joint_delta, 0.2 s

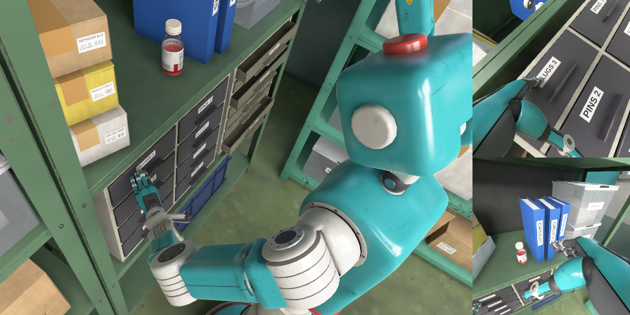R joints 100 59 -40 101 -102 94 -94, 348 -200 1456, 39 63 -67, 85 -52 0, 63, tips 10 -8 81, 14 69 82, 3 70 83, -8 70 80, -19 69 68. L joints 40 29 -91 52 -83 -38 158, 415 129 966, 63 -16 -76, -73 21 -65, 63, tips 10 25 70, 14 -87 72, 3 -88 71, -6 -88 68, -21 -83 54. Torso joints 578. Camera 2 373 1782, 35 -49 -80, -66 -73 16

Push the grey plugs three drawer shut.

R500499499499499499500500 L507498501492504512508500i500498497m499500500r478489485l500500500
